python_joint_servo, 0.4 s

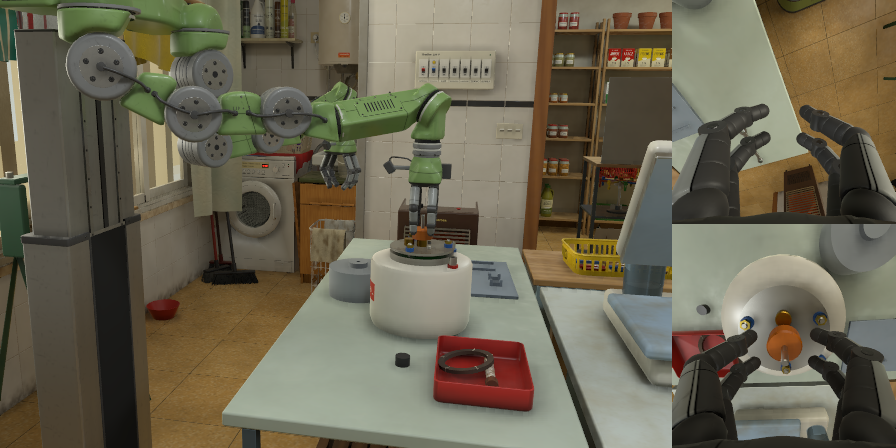R joints -30 62 17 20 43 -123 -19, 625 121 223, -1 1 -100, -2 100 1, 58, tips 18 -37 147, 18 37 146, -18 37 146, -18 -37 147. L joints 57 1 84 29 117 151 40, 335 592 231, 0 0 -100, -94 34 0, 33, tips 18 24 147, 18 -25 147, -18 -24 147, -18 24 146. Torso joints 753. Base. Camera 728 -1175 503, -22 95 -21, 97 23 1
right.servo_j([-0.524, 1.085, 0.294, 0.352, 0.754, -2.144, -0.327])
right.gripper.move(0.058)
right.move_thumb(0.018, -0.037, 0.147)
right.move_index(0.018, 0.037, 0.146)
right.move_middle(-0.018, 0.037, 0.146)
right.move_ring(-0.018, -0.037, 0.147)
left.servo_j([1.001, 0.014, 1.474, 0.505, 2.042, 2.643, 0.694])
left.gripper.move(0.033)
left.move_thumb(0.018, 0.024, 0.147)
left.move_index(0.018, -0.025, 0.147)
left.move_middle(-0.018, -0.024, 0.147)
left.move_ring(-0.018, 0.024, 0.146)
torso.move(0.753)
base.move(0.000, 0.000, 0.000)

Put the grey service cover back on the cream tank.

right.servo_j([-0.596, 1.071, 0.371, 0.364, 0.834, -2.273, -0.247])
right.move_middle(-0.018, 0.038, 0.146)
right.move_ring(-0.018, -0.037, 0.146)
left.servo_j([1.002, 0.013, 1.464, 0.513, 2.048, 2.636, 0.699])
left.move_thumb(0.018, 0.025, 0.147)
left.move_index(0.018, -0.024, 0.147)
left.move_middle(-0.018, -0.024, 0.146)
torso.move(0.755)
